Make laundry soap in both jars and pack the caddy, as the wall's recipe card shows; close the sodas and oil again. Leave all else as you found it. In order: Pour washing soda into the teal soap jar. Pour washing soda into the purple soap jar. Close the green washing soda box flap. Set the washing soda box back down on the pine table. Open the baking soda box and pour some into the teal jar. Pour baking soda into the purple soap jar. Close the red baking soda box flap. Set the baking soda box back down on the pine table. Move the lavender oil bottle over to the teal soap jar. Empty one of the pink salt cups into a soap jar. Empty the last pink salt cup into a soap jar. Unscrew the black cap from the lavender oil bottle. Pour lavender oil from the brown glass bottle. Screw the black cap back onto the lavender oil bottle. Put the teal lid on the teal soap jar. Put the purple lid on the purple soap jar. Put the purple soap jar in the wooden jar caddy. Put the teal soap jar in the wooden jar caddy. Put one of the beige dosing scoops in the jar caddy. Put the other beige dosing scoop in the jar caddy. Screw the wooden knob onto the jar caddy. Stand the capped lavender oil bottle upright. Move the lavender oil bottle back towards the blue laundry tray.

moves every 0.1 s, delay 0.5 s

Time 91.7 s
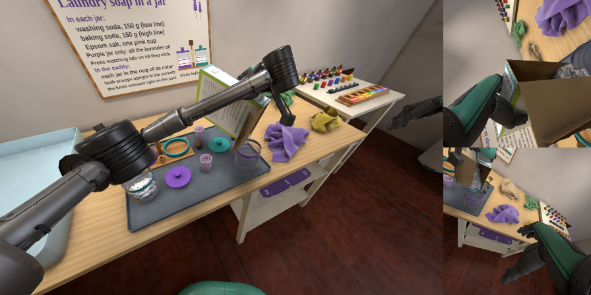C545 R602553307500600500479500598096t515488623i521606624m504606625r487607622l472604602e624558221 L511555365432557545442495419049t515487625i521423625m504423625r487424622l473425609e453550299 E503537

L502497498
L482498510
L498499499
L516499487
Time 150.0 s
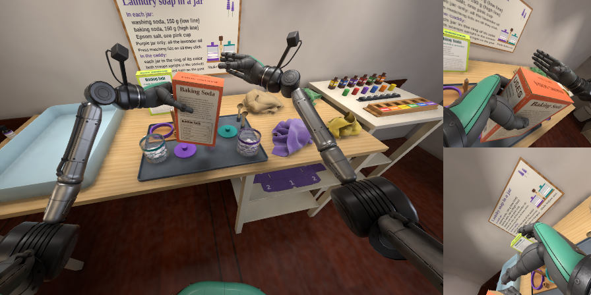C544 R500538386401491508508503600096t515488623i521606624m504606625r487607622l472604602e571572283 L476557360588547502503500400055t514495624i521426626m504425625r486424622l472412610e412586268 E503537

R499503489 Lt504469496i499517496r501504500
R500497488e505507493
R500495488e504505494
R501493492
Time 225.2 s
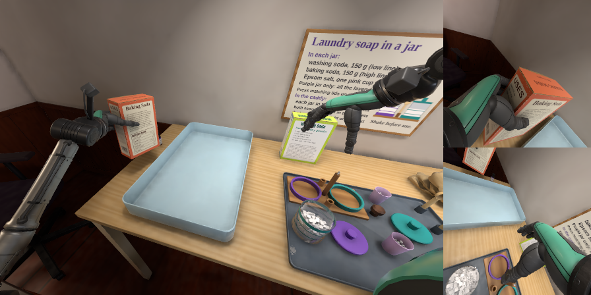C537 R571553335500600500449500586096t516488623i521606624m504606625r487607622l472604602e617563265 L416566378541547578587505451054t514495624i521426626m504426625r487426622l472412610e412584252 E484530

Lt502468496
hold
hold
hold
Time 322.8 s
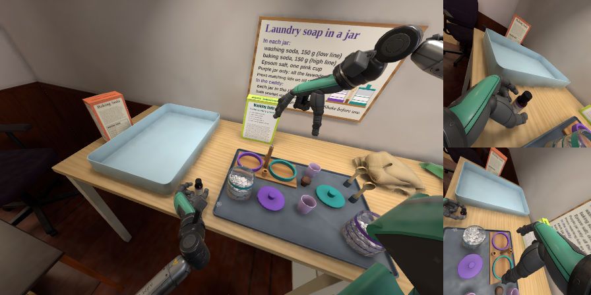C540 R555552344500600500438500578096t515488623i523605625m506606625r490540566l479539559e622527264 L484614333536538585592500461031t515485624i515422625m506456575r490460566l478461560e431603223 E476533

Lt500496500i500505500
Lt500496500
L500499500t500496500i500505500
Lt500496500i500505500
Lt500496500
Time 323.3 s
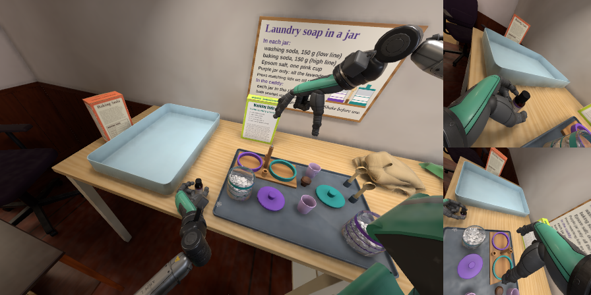C540 R555552344500600500438500578096t515488623i523605625m506606625r490540566l479539559e622527264 L485614335536538585592500461024t515480624i515426625m506456575r490460566l478461560e432603225 E476533

Lt500496500i500505500
Lt500495500i500505500
Lt500495500i500505500
Lt500494498i500506498m500500499
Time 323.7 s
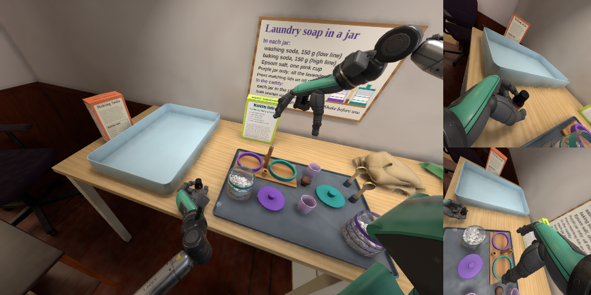C540 R555552344500600500438500578096t515488623i523605625m506606625r490540566l479539559e622527264 L485614336536538585592500461017t516476624i516432625m506456575r490460566l478461560e432603225 E476533

Lt501481494i503519493m500500497r500500497l501500498
Lt503470487i506530486
Lt503469486i505528485m500500497r500500497l501500497
Lt503469486i505527486m500500497r500500497
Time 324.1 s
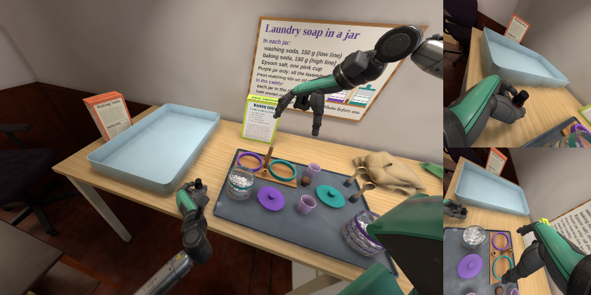C540 R555552344500600500438500578096t515488623i523605625m506606625r490540566l479539559e622527264 L485614336536538585592500461011t516472625i516436626m506456575r490460566l478461560e432603225 E476533

Lt503471487i505526487m500500497r500500497l501500498
Lm500500497r500500497l500500498
Lm500500497r500500497l500500498
L500500500
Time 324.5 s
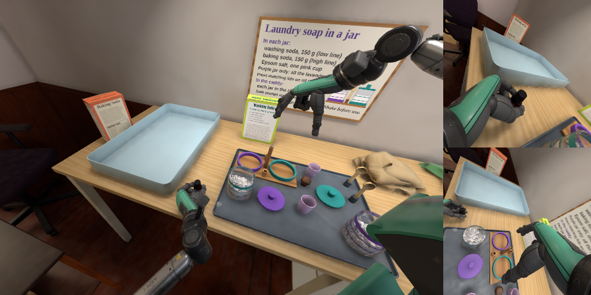C540 R555552344500600500438500578096t515488623i523605625m506606625r490540566l479539559e622527264 L485614336536538585592500461002t516466623i516443624m506456571r490460564l479461558e432603225 E476533

Li504523488m500500498r500499497l500499498
L500501500
L500502500
L500503499i503520490r499499499l500499498
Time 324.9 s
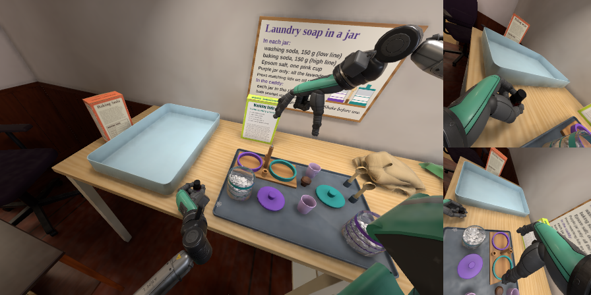C540 R555552344500600500438500578096t515488623i523605625m506606625r490540566l479539559e622527264 L485614336536538585592500461000t516464622i517445623m506455566r490460560l479461555e432603225 E476533

L500504499
L500504500
L500505500r500499499
hold
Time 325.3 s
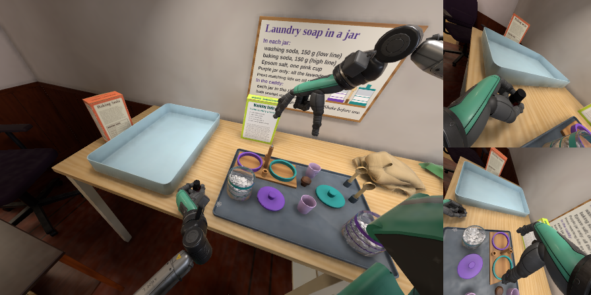C540 R555552344500600500438500578096t515488623i523605625m506606625r490540566l479539559e622527264 L485614336536538585592500461000t517463622i517448622m506454562r490459557l479460553e432603225 E476533

hold
hold
hold
R499501501
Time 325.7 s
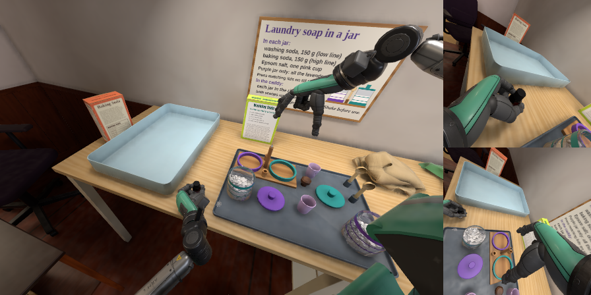C540 R555552344500600500438500578096t515488623i523605625m506606625r490540566l479539559e622527264 L485615336536537586592500461000t518463622i518448622m506454562r490458557l478459551e432603225 E476533

R496503501498501501500
R490508500495503502500
R483513500492505502500e496509518
R476517500489507502500e493512526
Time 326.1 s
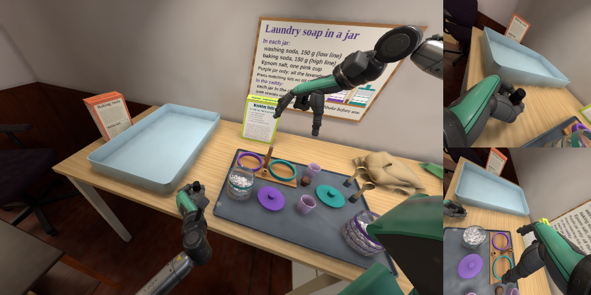C540 R555552344500600500438500578096t515488623i523605625m506606625r490540566l479539559e622527264 L485615336536537586592500461000t518463622i519448622m506454562r490458556l478459551e432603225 E476533

R470519500487509502500e490511531
R464523498486511501500
R459523496485513499500
R455524493486514497500e477510542
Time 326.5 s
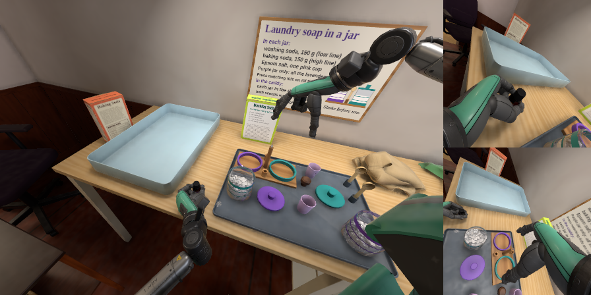C540 R552554344498600495440503580096t515488623i523605625m506606625r490540566l479539559e621529268 L485615336536537586592500461000t518463622i519448622m506454562r490458556l478459551e432603225 E476533

R453524492488516495500e471506542
R452522490490518493500e467504541
R452522489493519491500e462500540
R454519489498519490500e458497537
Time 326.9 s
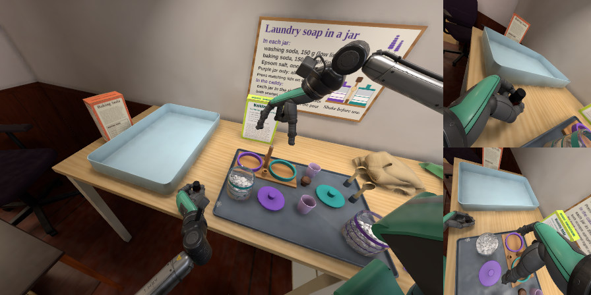C540 R537563342493597476452518586096t515488623i523605625m506606625r490540566l479539559e615534283 L485615336536537586592500461000t518463622i519448622m506454562r490458556l478459551e432603225 E476533

R458516489503520489500e456495533
R462515489507520489500e453492529
R466511491510519491500e455488523
R470508493513517493500e456489518
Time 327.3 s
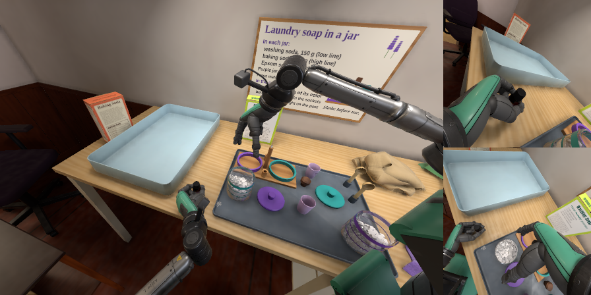C540 R517574338493592461477537590096t515488623i523605625m506606625r490540566l479539559e600535302 L485615336536537586592500461000t518463622i519448622m506454562r490458556l478459551e432603225 E476533

R475506495514515495500e460489513
R479504496515513496500e464488509
R484502497514511498500e469490506 Lt501474488i502519491r500499500
R487500498512508499500e476492504
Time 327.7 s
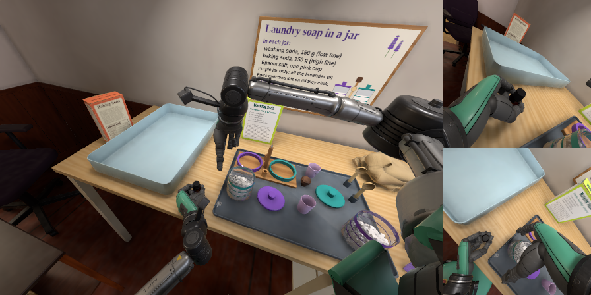C540 R499581333498595467510533594096t515488623i523605625m506606625r490540566l479539559e581532314 L485615336536537586592500461000t518463622i519448622m506454562r490458556l478459551e433603225 E476533

R491500499509506500500e482494502
R495499501505503500500
R498500500502501500500
R500500500
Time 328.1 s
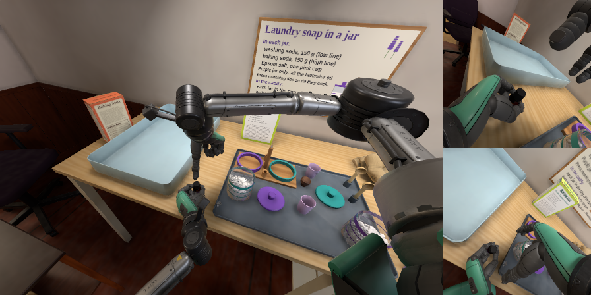C540 R489584332500599489532511594096t515488623i523605625m506606625r490540566l479539559e565528319 L485616336536537586592500461000t518463622i519448622m506454562r490458556l478459551e433604225 E476533

hold
hold
hold
R499509499t500506502i500498501m500499500e498497500
